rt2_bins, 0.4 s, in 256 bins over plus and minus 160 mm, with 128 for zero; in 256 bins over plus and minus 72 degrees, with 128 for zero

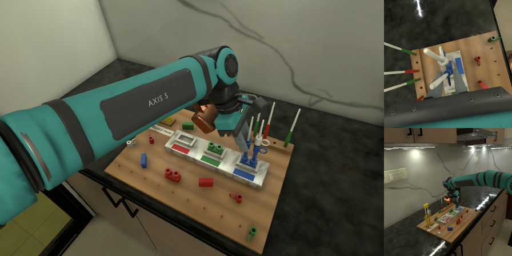R 679 -412 125, -11 -41 -91, -96 27 0, 24. Camera 286 -381 587, 66 19 -72, 22 -97 -6

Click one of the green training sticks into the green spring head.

0 128 128 133 128 128 128 199
